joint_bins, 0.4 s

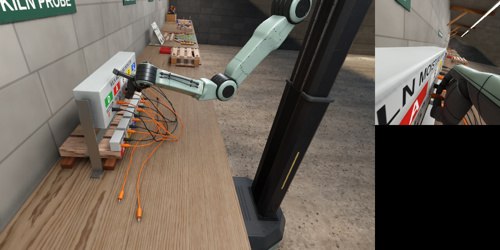R joints -22 34 76 -59 -98 105, 746 50 218, 46 -24 -85, -4 -97 25, 2, tips 22 40 129, 24 68 132, 8 54 76, -13 52 67. Torso joints 749. Base. Camera 491 939 622, -3 -85 -53, -100 0 6

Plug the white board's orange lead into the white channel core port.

125 117 144 126 123 125 1 130 145 119 131 112 118 128 127 133 128 126 133 128 128 128 128
